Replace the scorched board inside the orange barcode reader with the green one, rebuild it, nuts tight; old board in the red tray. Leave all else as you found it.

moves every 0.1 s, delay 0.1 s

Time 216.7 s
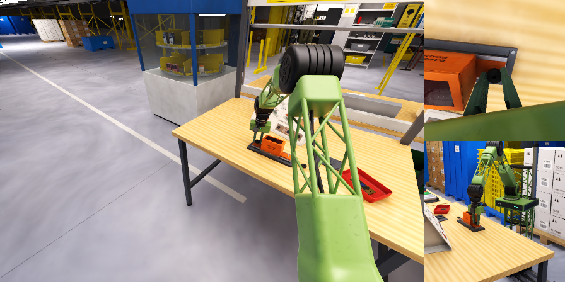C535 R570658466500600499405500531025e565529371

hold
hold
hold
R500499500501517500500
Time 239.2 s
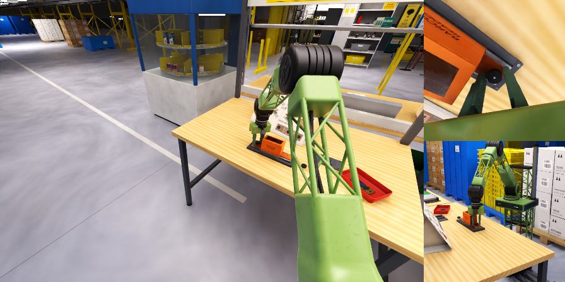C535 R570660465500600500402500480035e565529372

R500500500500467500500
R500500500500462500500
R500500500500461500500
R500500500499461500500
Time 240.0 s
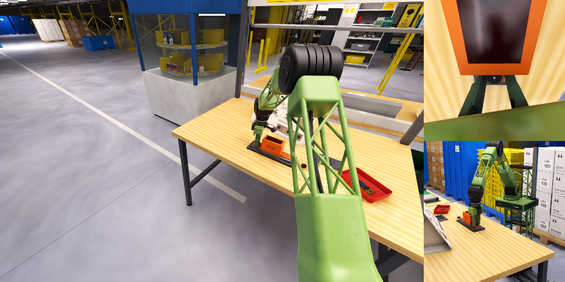C535 R570660465500600500466500406035e565529372

R500501501500461501500
R500500500500461501500
R500500500500460500500
R500499500500460500500
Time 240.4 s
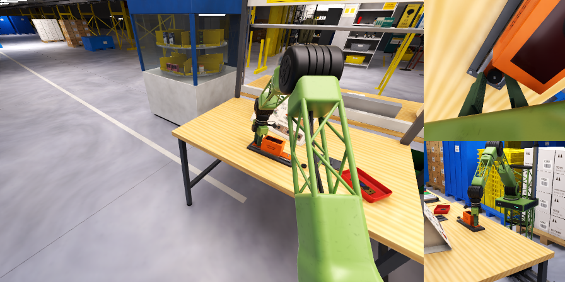C535 R570660465500600500526500403035e565529372

R500500500500461500500
R500500500500461500500
R499500500500461500500
R500500500500461500500
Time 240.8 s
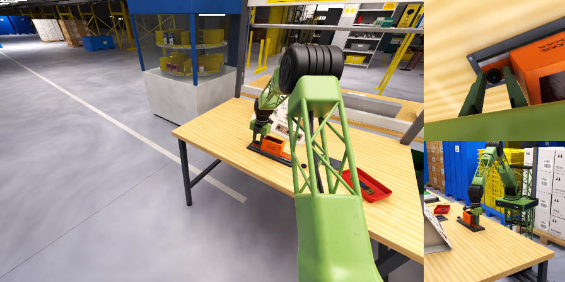C535 R570660465500600500576500435035e565529372

R500500500500460500500
R500500500500460500500
R500500500500461500500
R500500500500461500500
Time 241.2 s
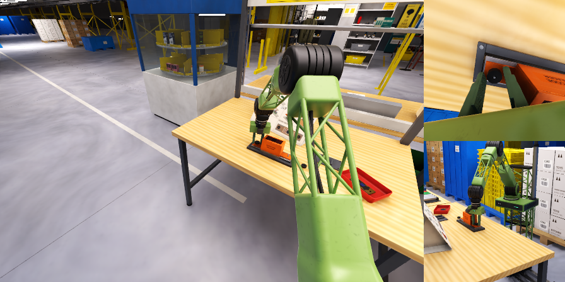C535 R570660465500600500600500490035e565529372

R500500500500461500500
R500500500500460500500
R500500500500460500500
R500500500500461500500
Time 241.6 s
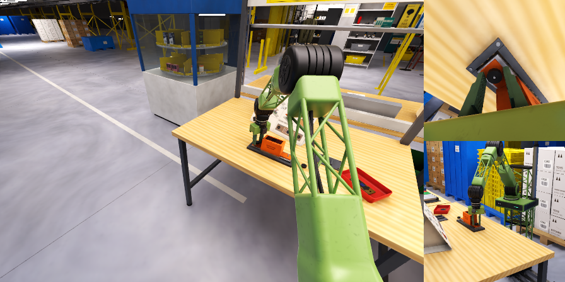C535 R570660465500600500587500549035e565529372

R500500500500461500500
R500500500500461500500
R500500500500461500500
R500500500500460500500
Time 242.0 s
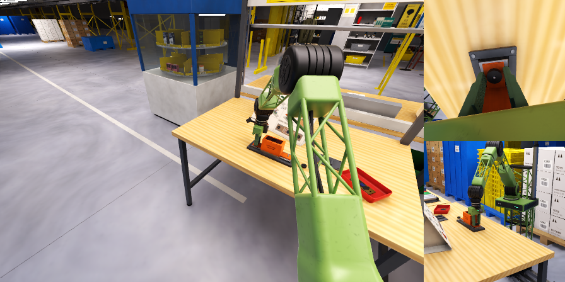C535 R570660465500600500545500589035e565529372

R500500500500460500500
R500500500500461500500
R500500500500461500500
R500500500500461500500
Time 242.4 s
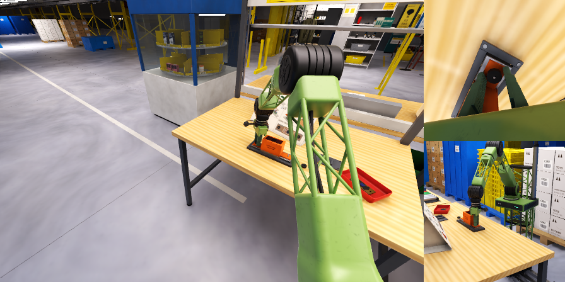C535 R570660465500600500486500599035e565529372

R500500500500461500500
R500500500500460500500
R500500500500461500465
R500500500500473500500
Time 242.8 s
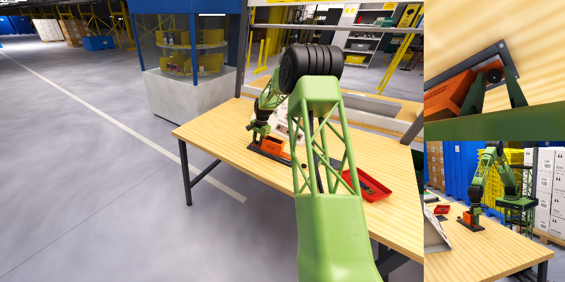C535 R570660465500600500432500573035e565529372

R500500500500489500500
hold
hold
hold
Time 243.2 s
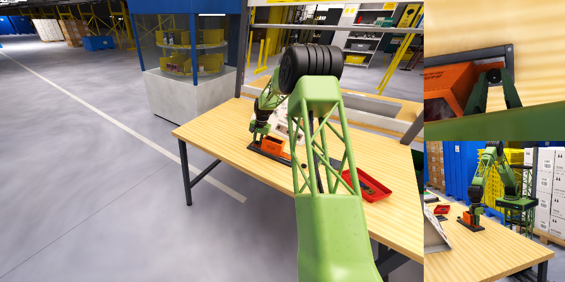C535 R570660465500600500416500554025e565529372

hold
R500500500500512500500
R500500500500528500500
R500500500500537500500
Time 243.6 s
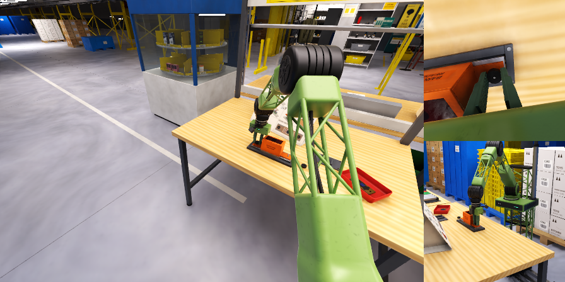C535 R570660465500600500420500560025e565529372

R500500500500539500500
R500500500500539500500
R500500500500540500500
R500500500500540500500
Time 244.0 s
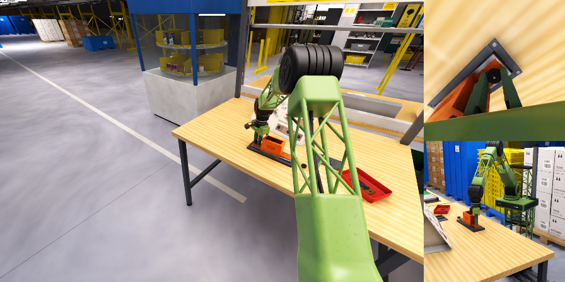C535 R570660465500600500466500594025e565529372

R500500500500539500500
R500500500500539500500
R500500500500540500500
R500500500500540500500
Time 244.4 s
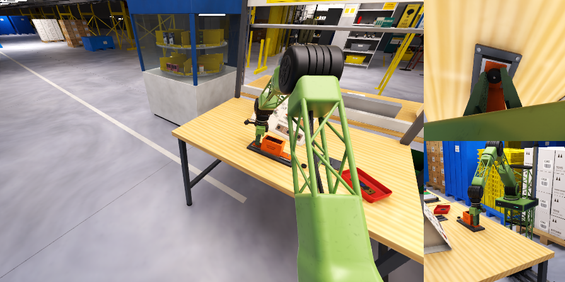C535 R570660465500600500526500597025e565529372

R500500500500539500500
R500500500500539500500
R500500500500540500500
R500500500500540500500
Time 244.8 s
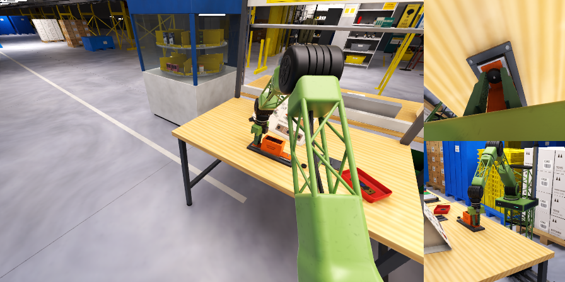C535 R570660465500600500576500565025e565529372

R500500500500539500500
R500500500500539500500
R500500500500540500500
R500500500500540500500
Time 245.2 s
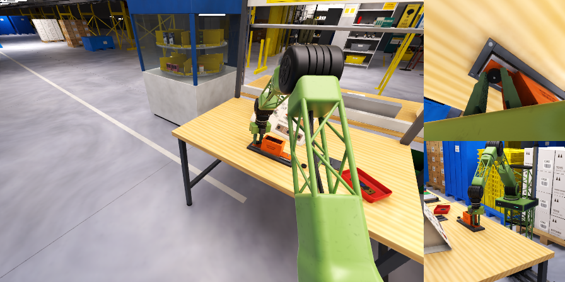C535 R570660465500600500600500510025e565529372

R500500500500539500500
R500500500500539500500
R500500500500540500500
R500500500500540500500
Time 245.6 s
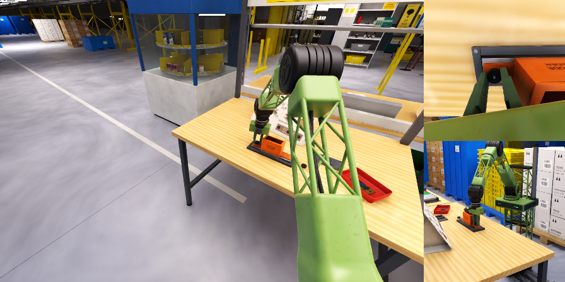C535 R570660465500600500587500451025e565529372

R500500500500539500500
R500500500500539500500
R500500500500539500500
R500500500500540500500
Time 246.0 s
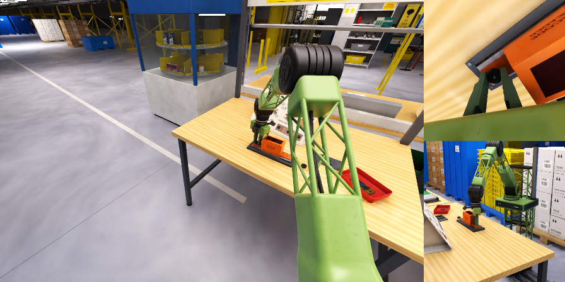C535 R570660465500600500544500410025e565529372

R500500500500540500500
R500500500500539500500
R500500500500539500500
R500500500500540500500
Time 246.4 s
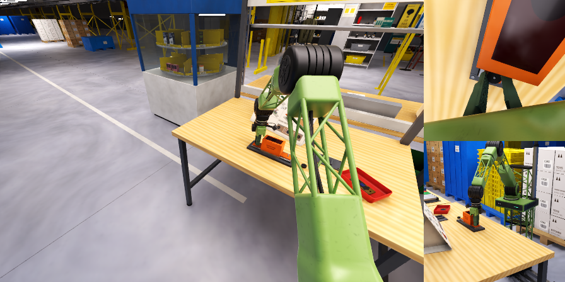C535 R570660465500600500485500401025e565529372

R500500500500540500500
R500500500500539500500
R500500500500539500500
R500500500500540500500
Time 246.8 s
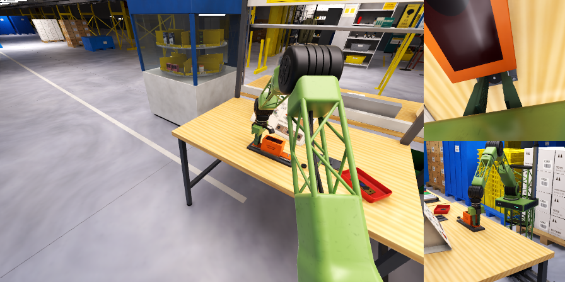C535 R570660465500600500432500427025e565529372

R500500500500539500500
R500500500500533500500
R500500500500518500500
hold
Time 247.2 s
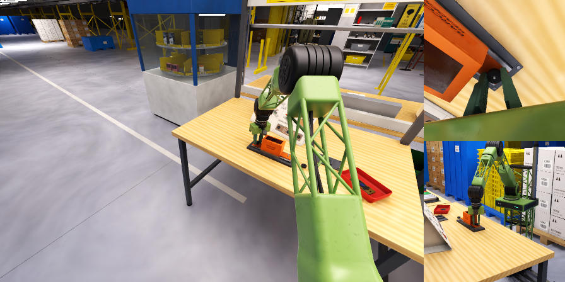C535 R570660465500600500403500475025e565529372

hold
R500500500500500500510
hold
hold
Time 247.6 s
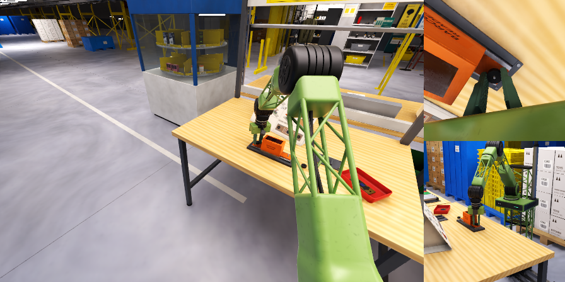C535 R570660465500600500402500480025e565529372

hold
R500500500500499500500
R500500500500486500500
R500500500500470500500
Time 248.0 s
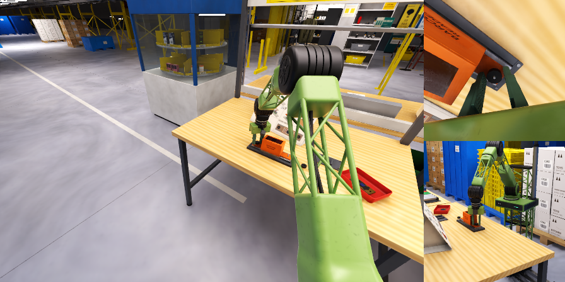C535 R570660465500600500402500479035e565529372

R500500500500462500500
R500500500500461500500
R500500500500461500500
R500500500500460500500
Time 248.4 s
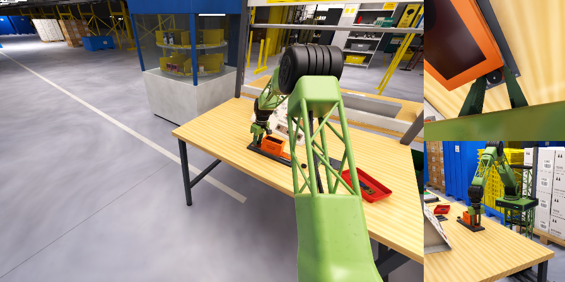C535 R570660465500600500426500433035e565529372

R500500500500460500500
R500500500500460500500
R500500500500460500500
R500500500499461500500
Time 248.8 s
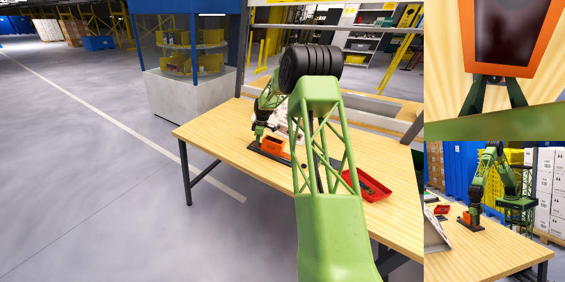C535 R570660465500600500477500403035e565529372

R500500500499461500500
R500500500500460500500
R500499500500460500500
R500500500500460500500
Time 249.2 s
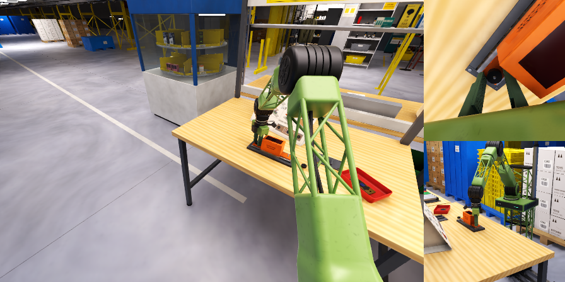C535 R570660465500600500537500407035e565529372

R500501500500461501500
R500500500500461500500
R500500500500460500500
R499500500500460500500
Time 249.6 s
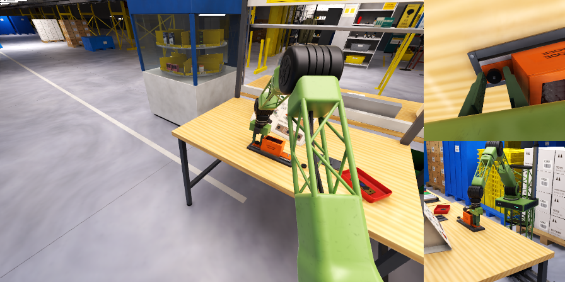C535 R570660465500600500583500445035e565529372

R500500500500461500500
R500500500500460500500
R500500500500460500500
R500500500500461500500
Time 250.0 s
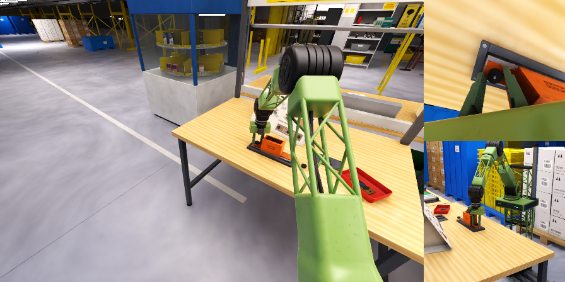C535 R570660465500600500600500503035e565529372

R500499500500461500500
R500500500500460500500
R500500500500460500500
R500500500499460500500
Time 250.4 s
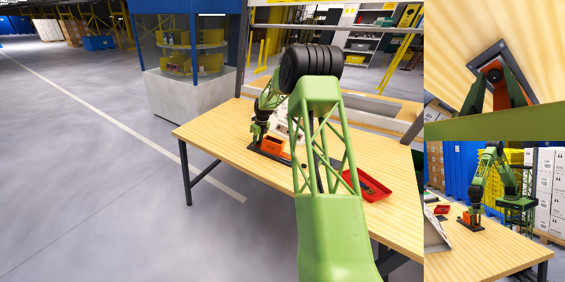C535 R570660465500600500581500559035e565529372

R500500500500460500500
R500500500500461500500
R500500500500461500500
R500500500500460500500
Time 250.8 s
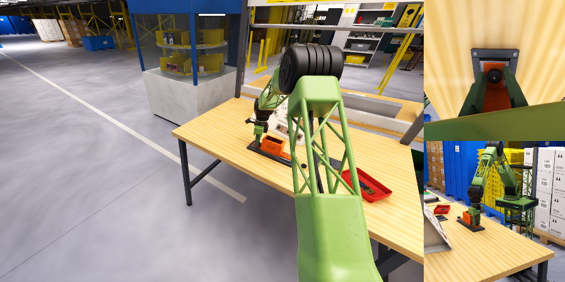C535 R570660465500600500532500595035e565529372

R500500500500461500465
R500500500500474500500
hold
R500500500
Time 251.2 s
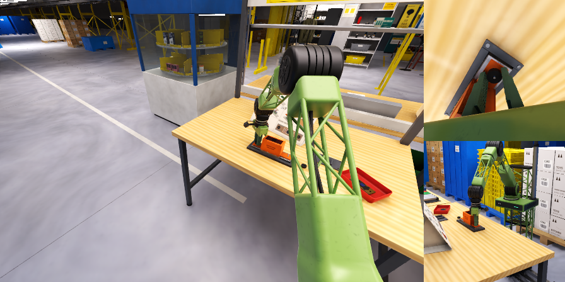C535 R570660465500600500480500598026e565529372

R500500500500500500500
hold
R500500500500501500500
R500500500500514500500
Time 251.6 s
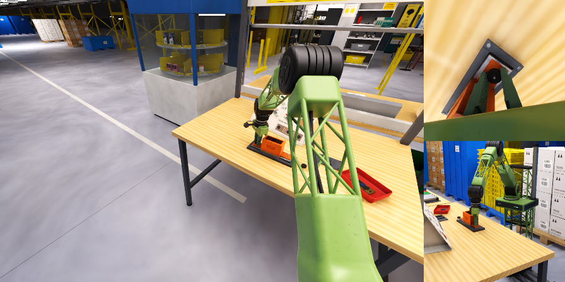C535 R570660465500600500479500598025e565529372

R500500500500530500500
R500500500500538500500
R500500500500540500500
R500500500500540500500
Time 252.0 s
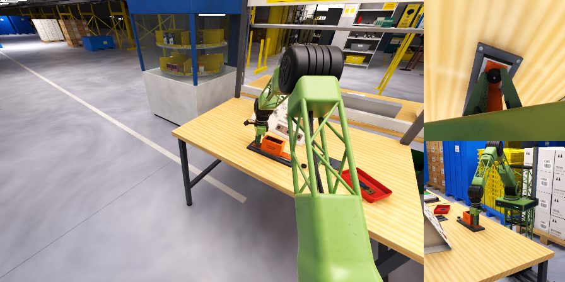C535 R570660465500600500516500599025e565529372

R500500500500540500500
R500500500500540500500
R500500500500540500500
R500500500500540500500
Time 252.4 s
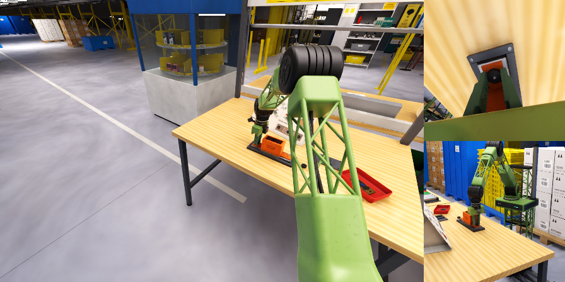C535 R570660465500600500570500571025e565529372

R500500500500540500500
R500500500500540500500
R500500500500540500500
R500500500500540499500
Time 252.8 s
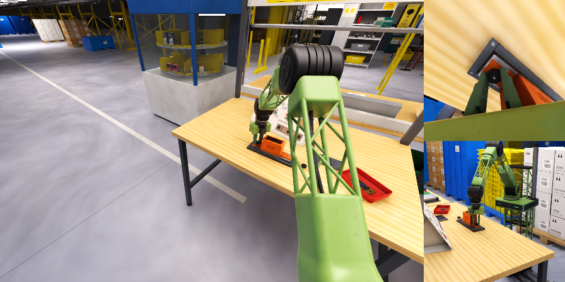C535 R570660465500600500598500518025e565529372

R500500500500540499500
R500500500500540500500
R500500500500540500500
R500500500500540500500
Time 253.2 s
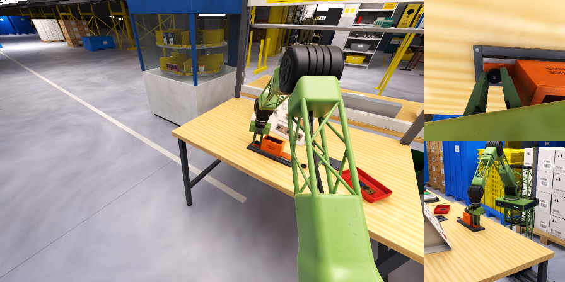C535 R570660465500600500591500458025e565529372

R500500500500540500500
R500500500500540500500
R500500500500540500500
R500500500500540500500
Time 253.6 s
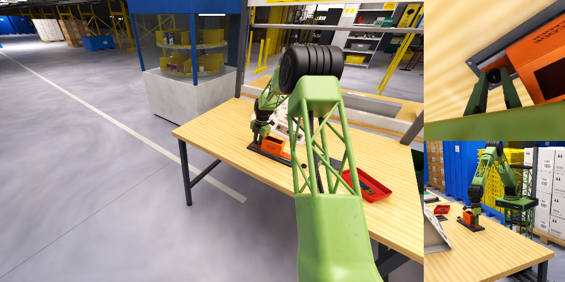C535 R570660465500600500550500413025e565529372

R500500500500541500500
R500500500500539500500
R500500500500526500500
hold
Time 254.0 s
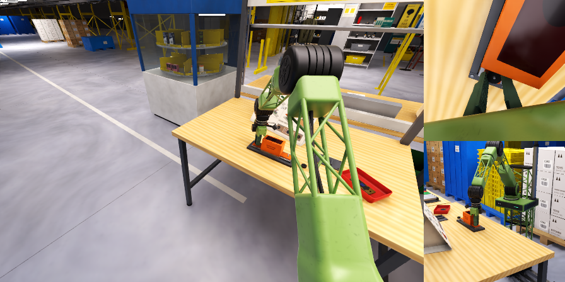C535 R570660465500600500494500400025e565529372

hold
hold
R500500500500515500500
R500500500500529500500
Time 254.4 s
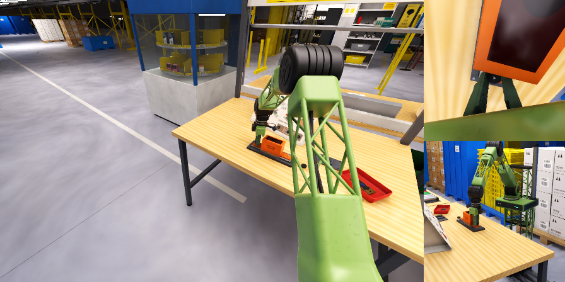C535 R570660465500600500486500401025e565529372

R500500500500534500500
R500500500500532500500
R500500499500521500500
hold
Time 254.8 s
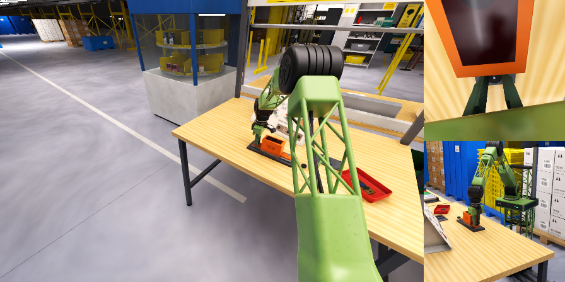C535 R570660466500600500446500416027e565529372

hold
R500500500499502500511
hold
hold
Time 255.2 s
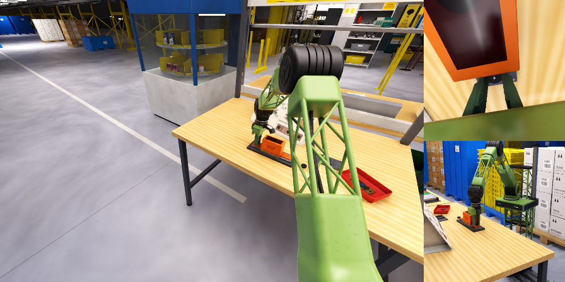C535 R570660466500600500441500420027e565529372

hold
R500499500
R500495500
R500488500
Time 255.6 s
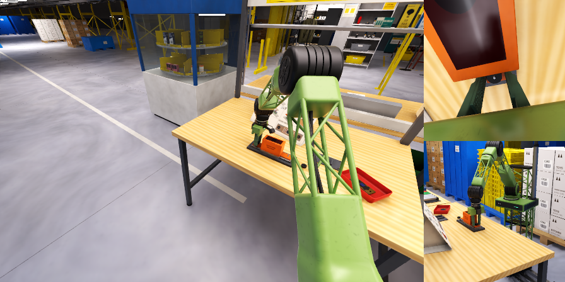C535 R570660465500600499440500420038e565529372

R499477500
R500467499500499500500
R503461497500495500500
R508461494500490500500
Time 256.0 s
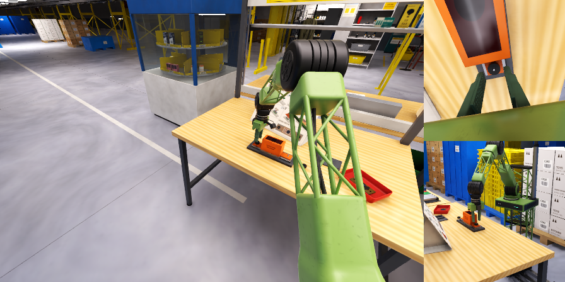C535 R570650465500600500440500420038e565525368

R516473488500479500500
R523488482500469500500
R526497480500464500500
R526499480500463500500
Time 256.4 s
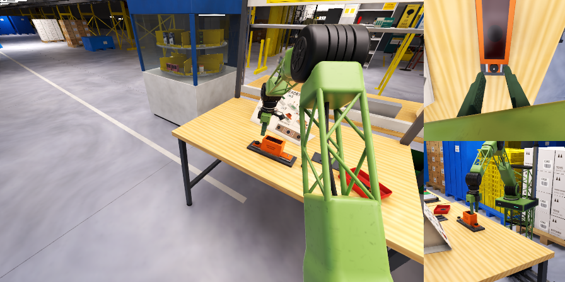C535 R576639460500600500467500406038e568517361

R526500480500463500500
R526502479499464500500
R525501479499464500500
R526501480500464500500
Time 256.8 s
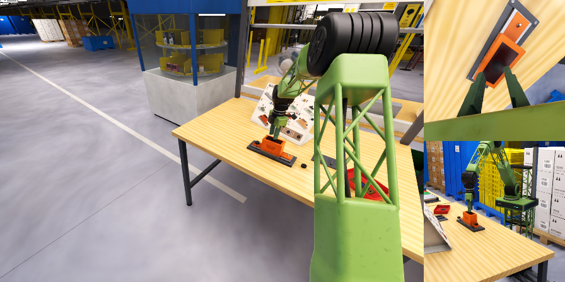C535 R588639451500600500522500403038e574513355

R526502480500465500500
R525502480500465500500
R525502481500464500500
R526501480500464500500
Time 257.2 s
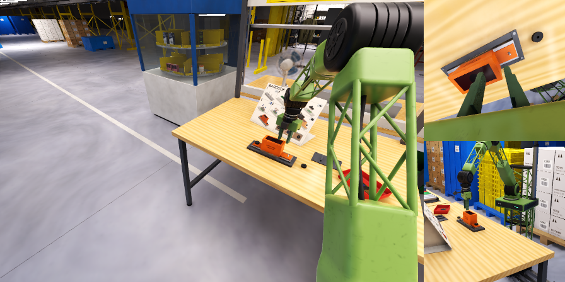C535 R599640442500600500570500428038e580509350

R525501480500465500500
R525501480500465499500
R525502481499464499500
R525502480499464500500
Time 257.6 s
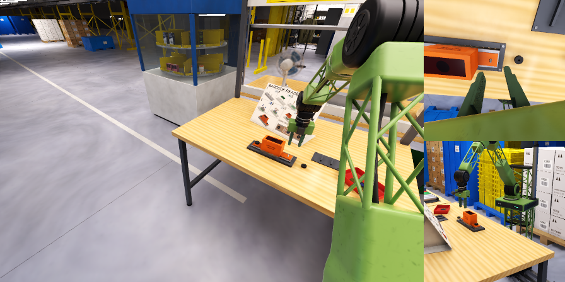C535 R610640434500600501597500475038e586506345

R525502480500465500500
R524509482500468500500
R519525485500473500500
R513536491500482500500
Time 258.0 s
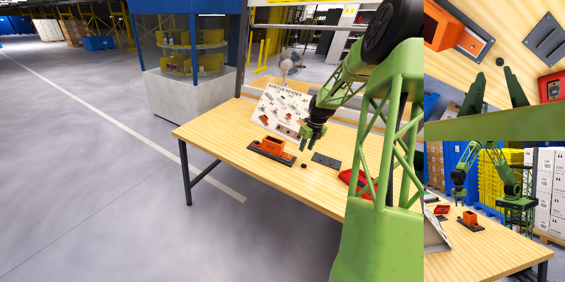C535 R621642425500600500596500527038e593504342

R505535495500492499500
R501529499
R500519500
R500509500
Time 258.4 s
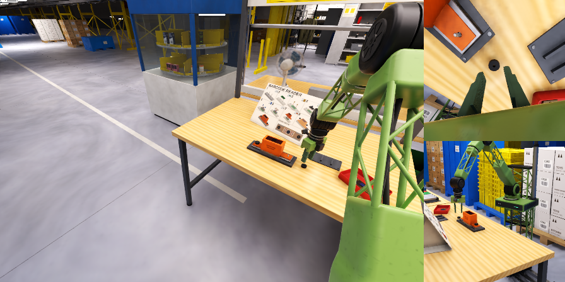C535 R624657422500600500590500543038e597510347

R500504500
R500502501
R500501500
hold
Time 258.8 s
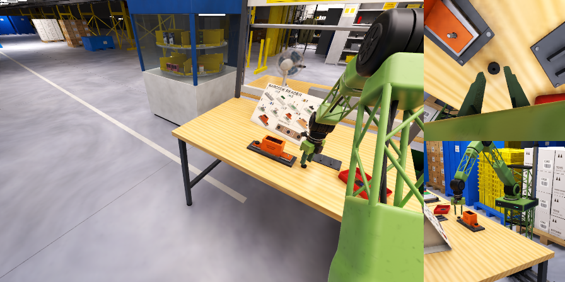C535 R624660422500600500591499542038e597512348

hold
hold
R500504500
R499508499
R499514499
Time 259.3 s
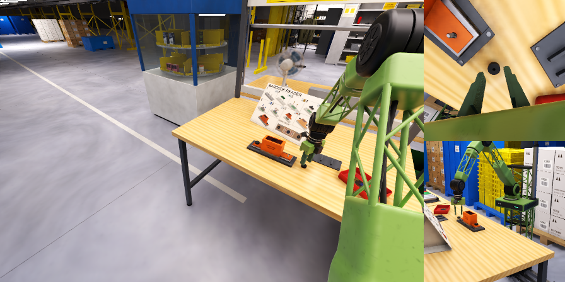C535 R624660422501600500591499542038e598512349

R500516500
R500514500
R500509500500500501463
R500504499
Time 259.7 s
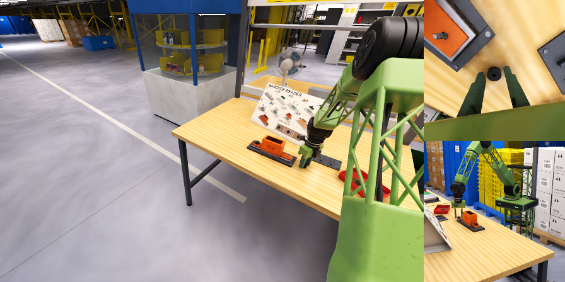C535 R624667422501600500591499542038e599515352

R500502500
hold
R500500500
hold
